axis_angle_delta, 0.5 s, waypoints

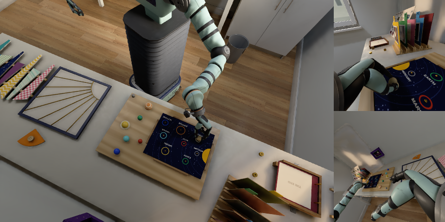R 394 -40 329, -45 86 -24, 88 38 -28, 81, tips 13 -10 103, 18 89 104, 3 90 105. L 402 695 60, 54 23 -81, 40 -92 1, 7, tips 13 -26 104, 13 -54 105, 6 -37 53. Base. Camera 708 705 807, -35 -25 -90, -69 72 7

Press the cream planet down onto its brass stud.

right position: 0.0 0.0 0.0; rotation: 0.99 -0.01 -0.15 0.1
left position: 0.1 0.1 -0.9; gripper: 0.0; thumb: 0.1 -1.1 -0.3; index: 0.2 1.1 -0.3; middle: 0.0 -0.1 -0.1
base: 0.0 0.0 0.0
